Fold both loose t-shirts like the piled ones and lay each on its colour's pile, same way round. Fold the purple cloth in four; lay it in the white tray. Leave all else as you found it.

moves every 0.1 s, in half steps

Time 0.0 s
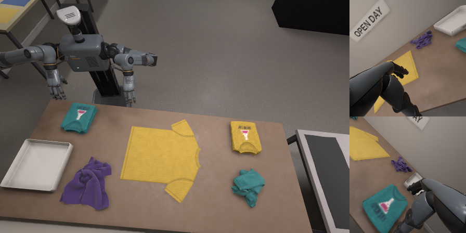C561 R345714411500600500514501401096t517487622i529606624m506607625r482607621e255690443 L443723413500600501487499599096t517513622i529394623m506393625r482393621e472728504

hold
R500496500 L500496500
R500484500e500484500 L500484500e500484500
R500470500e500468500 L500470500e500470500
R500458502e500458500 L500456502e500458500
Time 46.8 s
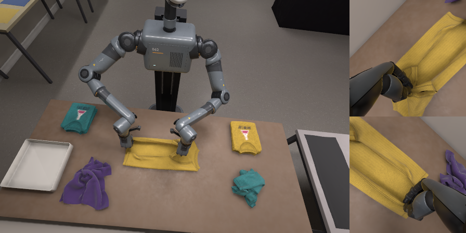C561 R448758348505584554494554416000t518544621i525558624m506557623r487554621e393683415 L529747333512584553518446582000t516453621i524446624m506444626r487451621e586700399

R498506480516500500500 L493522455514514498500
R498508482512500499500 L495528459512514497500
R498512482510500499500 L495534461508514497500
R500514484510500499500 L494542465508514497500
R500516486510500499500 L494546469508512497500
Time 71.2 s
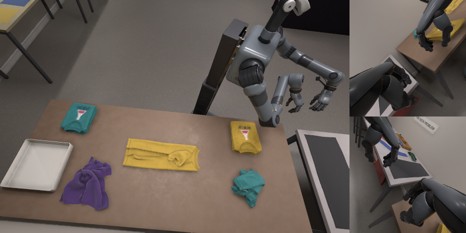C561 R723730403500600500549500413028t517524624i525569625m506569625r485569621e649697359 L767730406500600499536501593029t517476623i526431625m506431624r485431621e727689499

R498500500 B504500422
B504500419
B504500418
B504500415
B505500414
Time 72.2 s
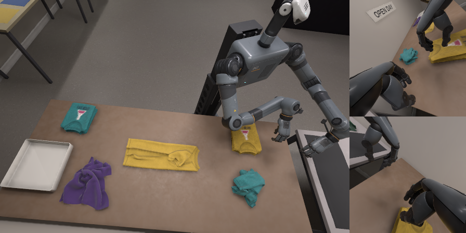C561 R681730350500600500492500400028t517524624i525569625m506569625r485569621e592697356 L720731327500600500582500557029t517476623i526431625m506431624r485431621e737689423

B505500411
B505500411
B504500413
B504500415
B505500416
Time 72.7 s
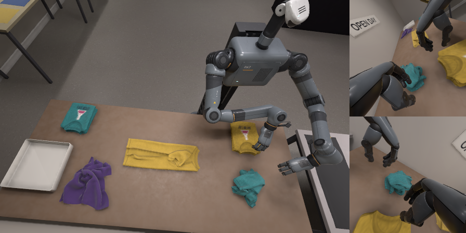C561 R647730334500600500460500408028t517524624i525569625m506569625r485569621e565697368 L677731300500600500596500528029t517476623i526431625m506431624r485431621e724689385

B505500418
B504500419
B504500421
B504500424
B504500428
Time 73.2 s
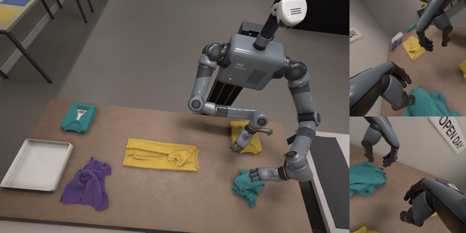C561 R613730329500600500435500424028t517524624i525569625m506569625r485569621e545697385 L631730288500600500600500498029t517476623i526431625m506431624r485431621e702689356

B504500431
R502500500 B504500435
B503500438
B503500442
B503500446
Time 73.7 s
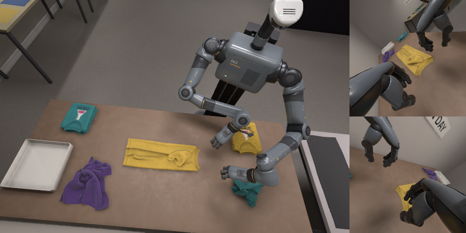C561 R583730334500600500417500444028t517524624i525569625m506569625r485569621e533697404 L590730290500600500596500472029t517476623i526431625m506431624r485431621e679689338

L502498500 B503500451
B503500455
R502500500 B502500460
B502500465
L502500500 B502500470
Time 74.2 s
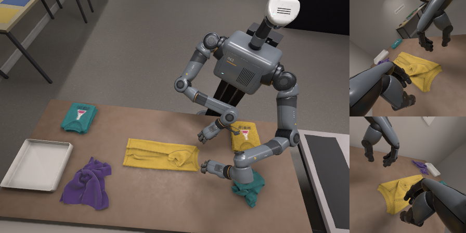C561 R565730341500600500409500458028t517524624i525569625m506569625r485569621e528697418 L565730296500600500590500457029t517476623i526431625m506431624r485431621e661689329

B502500474
B501500479
B501500484
R502500498 L502500500500498500500 B500500489
B500500494
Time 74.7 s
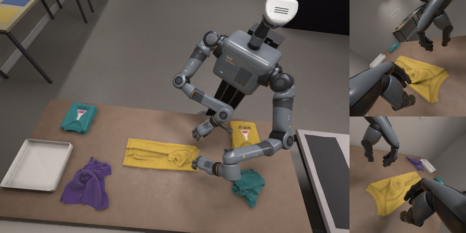C561 R558730345500600500406500465028t517524624i525569625m506569625r485569621e526697424 L554730300500600500587500451029t517476623i526431625m506431624r485431621e652689326

R502498500
hold
R500500500
hold
hold
hold
